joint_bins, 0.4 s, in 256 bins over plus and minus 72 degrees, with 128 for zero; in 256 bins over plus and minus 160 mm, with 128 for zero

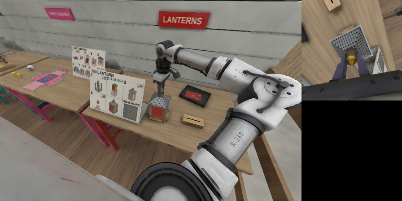R joints 35 112 -84 102 -67 91 168, 696 164 1027, 0 0 -100, -99 16 0, 26. Torso joints 613. Base. Camera 245 33 1406, 64 28 -71, 40 -92 0

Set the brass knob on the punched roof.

128 128 128 128 128 128 128 85 128 128 128 128
